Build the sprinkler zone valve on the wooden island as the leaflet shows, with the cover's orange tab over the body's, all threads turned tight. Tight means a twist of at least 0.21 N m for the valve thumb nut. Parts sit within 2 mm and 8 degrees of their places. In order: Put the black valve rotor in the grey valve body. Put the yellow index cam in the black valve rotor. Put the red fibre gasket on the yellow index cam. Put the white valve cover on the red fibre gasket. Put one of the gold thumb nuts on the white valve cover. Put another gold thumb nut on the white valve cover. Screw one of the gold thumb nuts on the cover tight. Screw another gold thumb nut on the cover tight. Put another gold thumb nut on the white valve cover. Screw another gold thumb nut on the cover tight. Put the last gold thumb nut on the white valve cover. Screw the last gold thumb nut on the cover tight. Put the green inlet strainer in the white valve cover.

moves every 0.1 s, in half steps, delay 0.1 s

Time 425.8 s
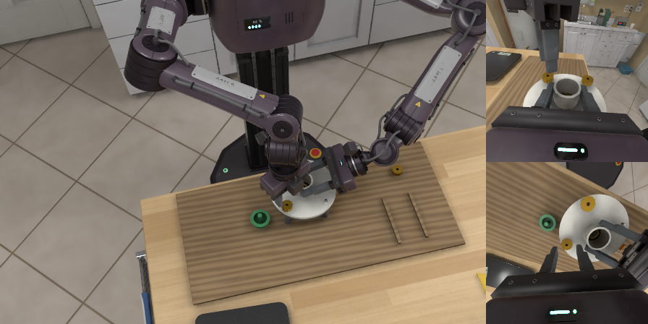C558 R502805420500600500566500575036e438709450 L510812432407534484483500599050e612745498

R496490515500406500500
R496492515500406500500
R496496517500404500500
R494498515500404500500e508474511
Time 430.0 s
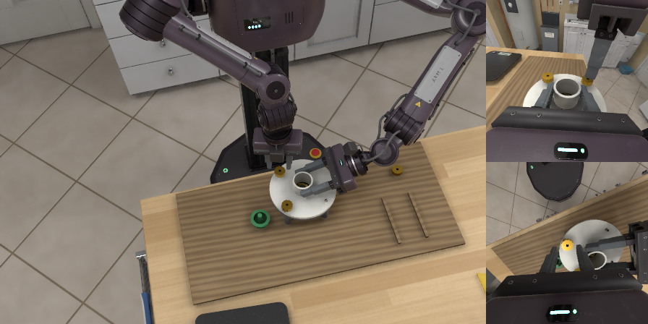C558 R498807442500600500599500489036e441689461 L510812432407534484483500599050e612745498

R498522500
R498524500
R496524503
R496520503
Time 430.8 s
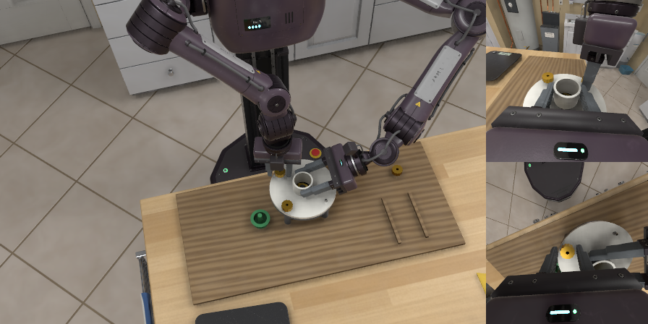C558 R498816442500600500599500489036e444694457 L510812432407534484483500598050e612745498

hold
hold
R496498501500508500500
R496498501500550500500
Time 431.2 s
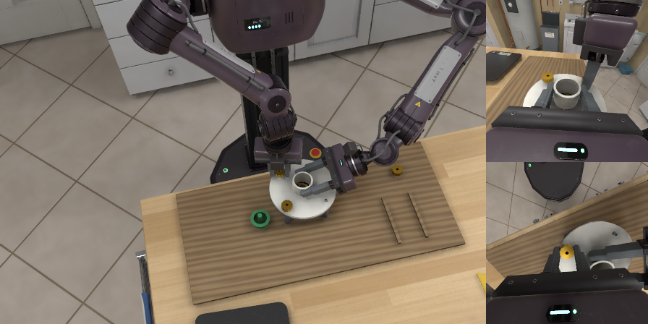C558 R499816442500600500599500488027e444694457 L510812432407534484483500598050e612745498

R498500502500594500500e472540476
R496500503500612500500
R496498501502616500500
R496500501502616500500
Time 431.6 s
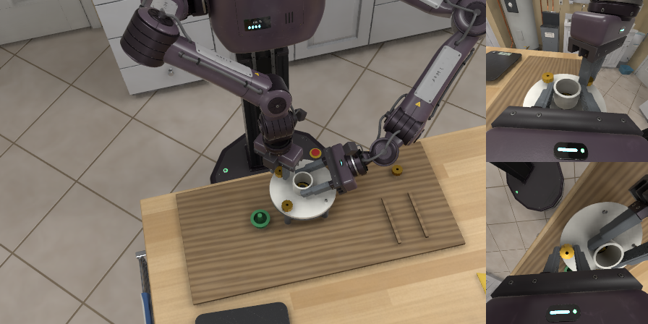C558 R498816442500600500576500435027e439700454 L510812432407534484483500598050e612745498

R498500502500616500500
R498500502500616500500
R498500502500616500500
R498500500500616500500
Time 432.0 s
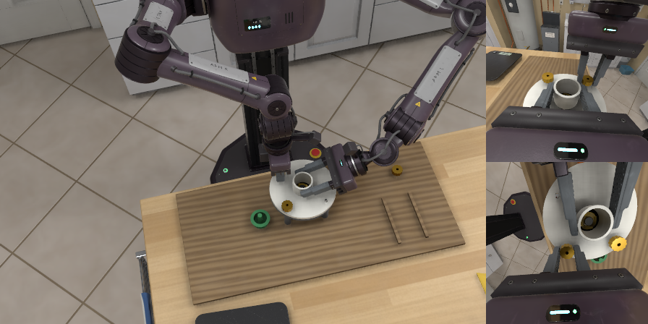C558 R498816442500600500496500400027e434708450 L510812432407534484482500598050e612745498

R498500500502616500500e491526491
R498500500500616500500e497518494
R498500500500616500500e495518495
R498500500500616500500
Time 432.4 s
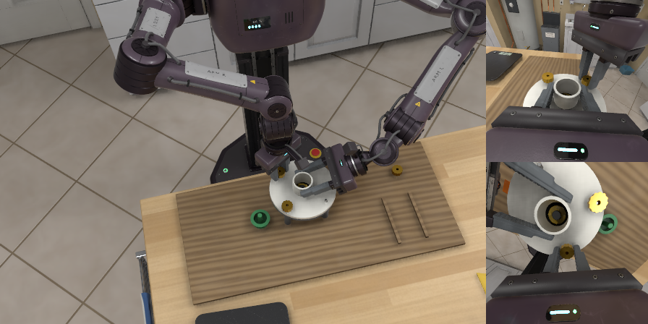C558 R498816442500600500420500441027e432714449 L510812431407534483482500598050e612745498

R498500500500616500500
R496500501500616500500e493526495
R496500501500616500500e500510498
R496500501500616500500e506494501
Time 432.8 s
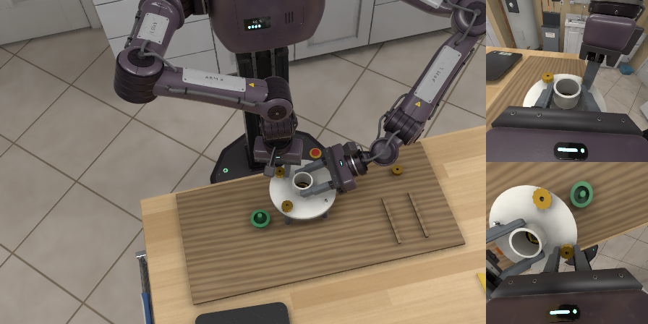C558 R498816442500600500403500526027e430719447 L510812431407534483482500598050e612745498

R496500501500616500500e502498500
R496500503500616500500e504502499
R496500503502616500500e502502500
R496500503502616500500e504506499
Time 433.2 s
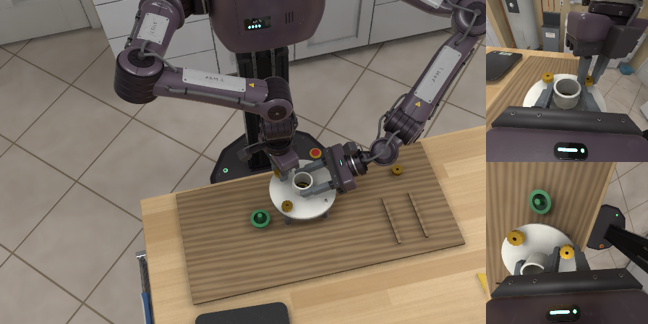C558 R499816442500600500460500592027e430719447 L510812431407534483482500598050e612745498

R496500503502616500500e502500500
R496500503502616500500
R496500503502606502510e504498499
R496500503502566502506e510482503
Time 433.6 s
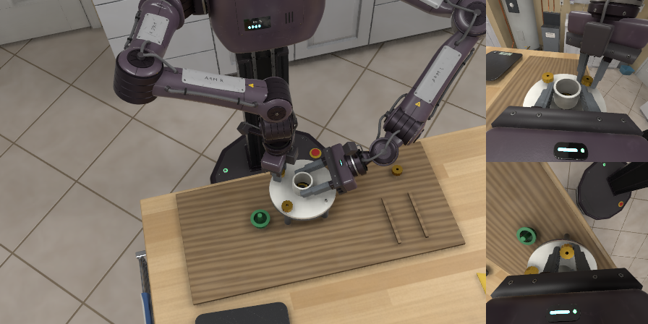C558 R499816442500600500556500583027e430719447 L510812431407534483482500598050e612745498

R496500503500522500500
hold
hold
hold
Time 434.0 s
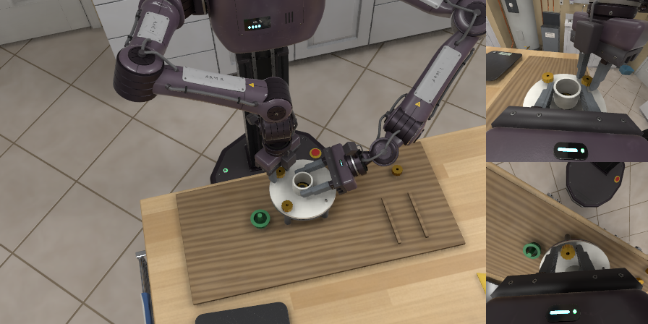C558 R498816442500600500571500571036e430718448 L510812432407534483482500598050e612745498

hold
hold
hold
R498498502500450500500
R498498502500400500500
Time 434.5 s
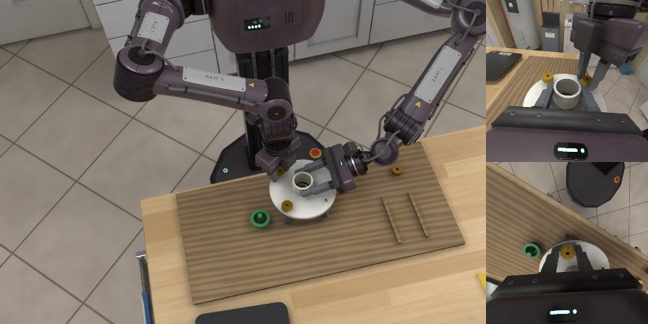C558 R498816442500600500566500575033e430717448 L510812432407534484482500598050e612745498

R498498502500386500500e515474506
R498498502500384500500
R498498502500384500500e515472508
R498498502498384498500
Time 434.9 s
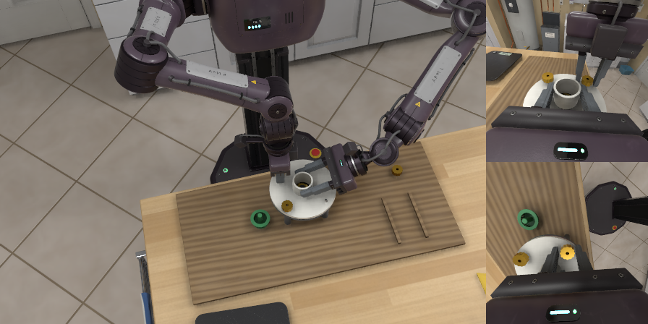C558 R498816442499600501473499596033e434711449 L510812432407534484482500598050e612745498

R498498502498384498500e516470510
R498498502500384500500
R498498502500384500500
R498500502500384500500e520472511
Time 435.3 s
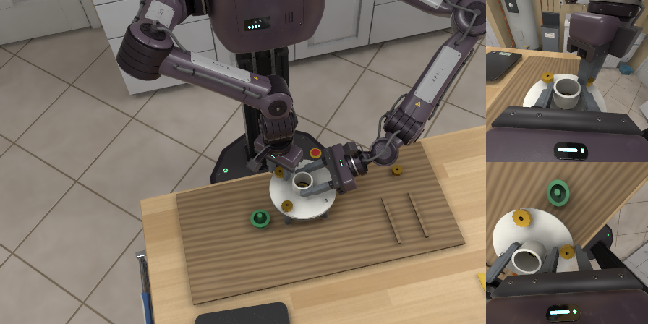C558 R498816442500600500408500539033e437704452 L510812432407534484483500598050e612745498

R498498502500384500500
R498498502498386498500e511488506
R498498502500386498500e500500500
R496498503500384500500e502502500
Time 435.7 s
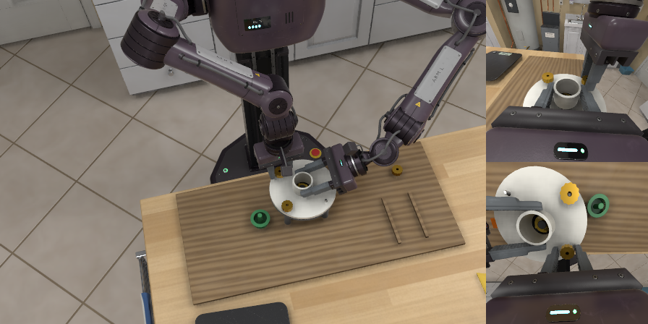C558 R499816442500600500407500463033e440700454 L510812432407534484483500598050e612745498

R496498503500384500500e500504498
R498498502500384498500
R500498502500384498500e502502498
R498500502498384500500e501508496
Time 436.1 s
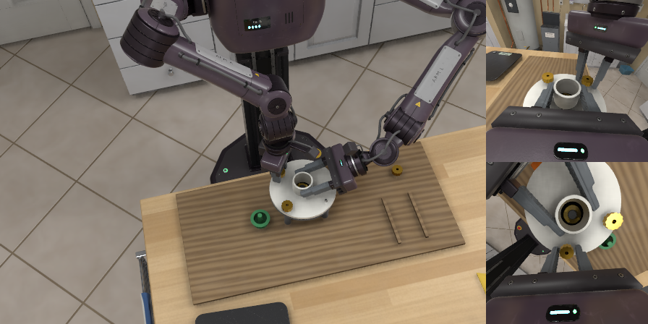C558 R498816442500600500471500404033e440699454 L510812432407534484483500598050e612745498

R498500502500384500500e504502499
R498498502500384500500e502502500
R498498502500386500500e502500500
R496500503500384500500e502502498
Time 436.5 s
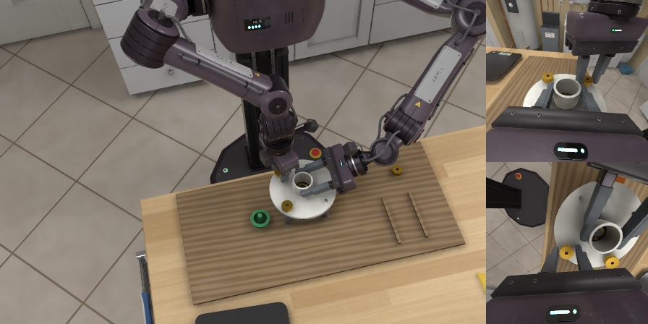C558 R499816442500600500557500418033e440700454 L510812432407534484483500598050e612745498

R498498502500384498500
R498498502500392498500
R498498502500434500500
R498498502500478500500
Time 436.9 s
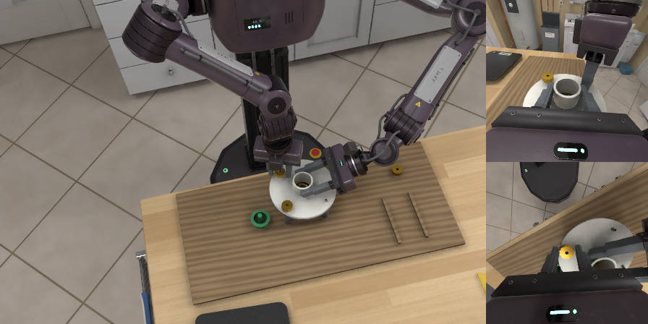C558 R498816442500600500599500485033e441697455 L510812432407534484483500598050e612745498

hold
hold
R498500502500502500467
hold
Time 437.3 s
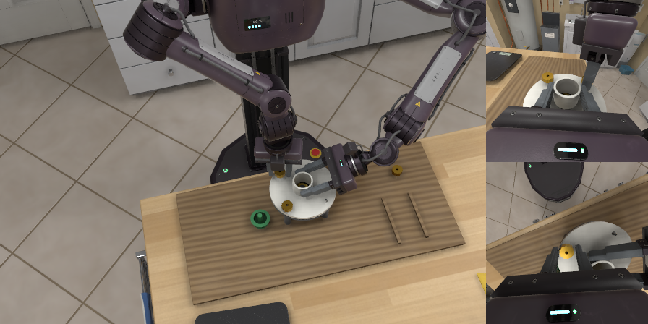C558 R499816442500600501599500489033e442697456 L510812432407534484483500598050e612745498

hold
hold
R498498502
hold
R498498502498508500500
